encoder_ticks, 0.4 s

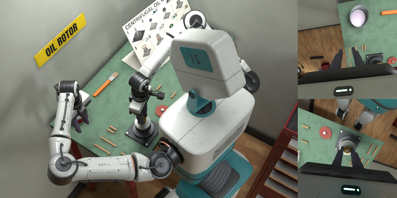R joints 126 -3 -108 103 -56 66 68, 310 74 963, 0 0 -100, -40 91 0, 29. L joints 123 56 -113 104 109 -91 56, 441 291 1005, 0 0 -100, 21 -98 0, 39. Torso joints 330. Base. Camera -324 577 2276, 43 -37 -82, -69 -72 -4
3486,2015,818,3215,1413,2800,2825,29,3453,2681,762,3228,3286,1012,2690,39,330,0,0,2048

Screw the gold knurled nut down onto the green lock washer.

3529,2000,783,3218,1461,2762,3034,0,3453,2681,762,3230,3285,1013,2691,39,330,0,0,2048
